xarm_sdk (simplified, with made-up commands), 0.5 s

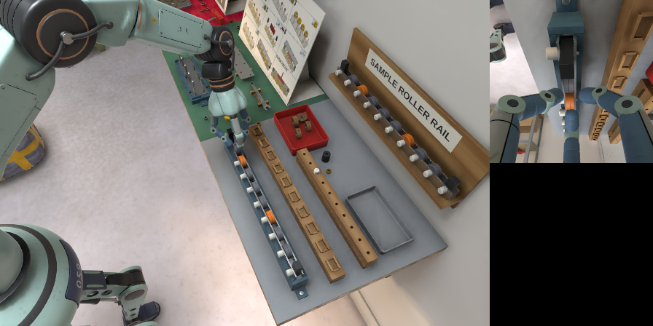R 528 134 96, 0 -38 -92, 84 -50 21, 22, tips 0 -19 146, 17 9 146, -16 10 146. Base. Camera 363 -402 778, 19 55 -81, 92 -39 -5
arm.set_servo_cartesian([528.0, 133.6, 96.1, 167.5, 18.7, 55.3])
arm.set_gripper_position(131)
arm.move_thumb(0.0, -19.0, 146.1)
arm.move_index(16.7, 9.5, 146.4)
arm.move_middle(-16.0, 9.9, 145.9)
base.move(0.0, 0.0, 0.0)

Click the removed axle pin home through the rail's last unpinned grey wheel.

arm.set_servo_cartesian([570.6, 94.8, 105.8, 174.0, 17.6, 74.4])
arm.set_gripper_position(142)
arm.move_thumb(0.0, -20.2, 146.9)
arm.move_index(17.7, 9.5, 146.4)
arm.move_middle(-16.9, 10.3, 146.8)
